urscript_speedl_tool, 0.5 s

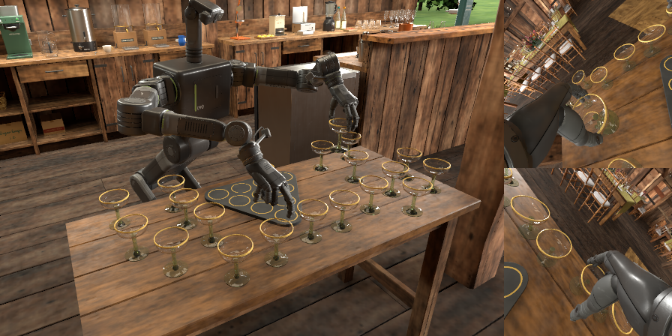R 47 540 881, -1 100 1, 79 1 -61, 96, tips 15 -12 123, 23 104 125, 6 106 125, -10 40 66, -22 39 59. L 315 445 1281, 0 100 0, -54 0 84, 78, tips 15 -1 124, 24 -94 125, 6 -95 125, -10 -43 56, -22 -42 50. Base. Camera 1423, -1 43 90, 100 2 0

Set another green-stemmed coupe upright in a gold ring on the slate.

speedl(in_tool([-0.065, 0.065, 0.023, 0.00, 0.00, 0.34]), a=5) # right
rq_move(0) # right
set_thumb([0.000, 0.000, 0.000]) # right
set_index([0.000, 0.000, 0.000]) # right
set_middle([0.000, 0.000, 0.000]) # right
set_ring([0.000, 0.000, 0.000]) # right
set_little([0.000, 0.000, 0.000]) # right
speedl(in_tool([0.219, -0.021, 0.061, -0.01, 0.00, 0.22]), a=5) # left
rq_move(87) # left
set_thumb([0.000, 0.000, 0.000]) # left
set_index([0.000, 0.000, 0.000]) # left
set_middle([0.000, 0.000, 0.000]) # left
set_ring([0.000, 0.000, 0.000]) # left
set_little([0.000, 0.000, 0.000]) # left
set_base([0.000, 0.000, 0.000])
